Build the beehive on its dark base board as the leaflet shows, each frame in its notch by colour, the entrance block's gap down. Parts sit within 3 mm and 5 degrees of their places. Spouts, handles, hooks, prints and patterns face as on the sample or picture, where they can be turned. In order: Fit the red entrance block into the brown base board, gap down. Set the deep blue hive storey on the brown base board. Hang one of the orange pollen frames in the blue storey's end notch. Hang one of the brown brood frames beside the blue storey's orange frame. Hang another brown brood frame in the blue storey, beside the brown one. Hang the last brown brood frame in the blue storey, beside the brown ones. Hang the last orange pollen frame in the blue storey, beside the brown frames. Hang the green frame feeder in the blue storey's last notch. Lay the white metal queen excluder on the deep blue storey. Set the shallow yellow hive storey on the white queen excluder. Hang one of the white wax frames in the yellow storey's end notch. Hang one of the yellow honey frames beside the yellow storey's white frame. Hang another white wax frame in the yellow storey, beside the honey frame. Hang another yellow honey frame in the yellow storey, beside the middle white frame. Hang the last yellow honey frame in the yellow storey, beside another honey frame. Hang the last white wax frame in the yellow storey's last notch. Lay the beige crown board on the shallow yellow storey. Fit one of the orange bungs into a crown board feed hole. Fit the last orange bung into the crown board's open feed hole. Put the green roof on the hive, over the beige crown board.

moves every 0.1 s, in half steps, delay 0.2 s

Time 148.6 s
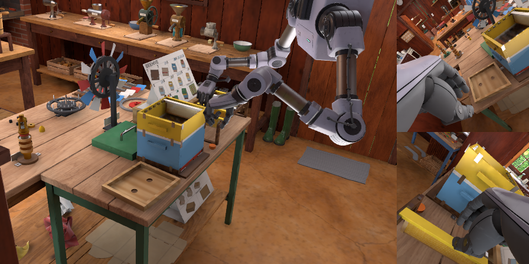C527 R526700709495599490455489412022t515528624i522565625m505565625r489541566l473538559e611627720 L529640538491600504589510456023t515472625i522434625m505435625r489460566l473462560e628624510

hold
hold
R498516499
R498532499
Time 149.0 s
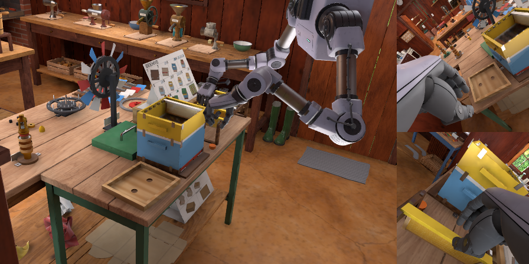C527 R526702709495599490455489412022t515528624i522565625m505565625r489541566l473538559e610627719 L529640538491600504589510456023t515472625i522434625m505435625r489460566l473462560e628624510

R501534498
R500526500t500501500i500498500m500498500
R500516500t500504500i500495500m500495500
Rm500495500
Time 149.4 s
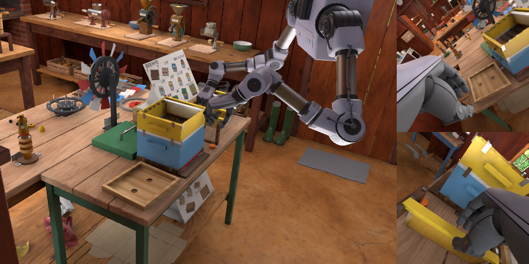C527 R526707709495599490455489412022t515528624i522565625m505565625r489541566l473538559e607628716 L529640538491600504589510456023t515472625i522434625m505435625r489460566l473462560e628624510

Rt500504500i500495500m500495500
Rt500501500i500499500m500499500
Rt501512497i500494498m500495497r500500499l500500499
Rt503523491i499489495m500490494r500500497l500500497
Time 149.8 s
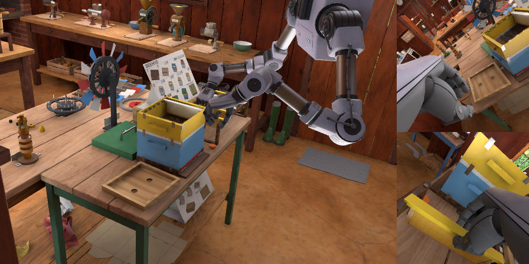C527 R526709709495599490455489412015t515530625i522561626m505561626r489541566l473538559e606629715 L529640538491600504589510456023t515472625i522434625m505435625r489460566l473462560e628624510

Rt504530487i499485494m500486493
R500500500r500500497l500500498
R500486500i499484494m500485493r500500497l500500498
R500460500l500500498
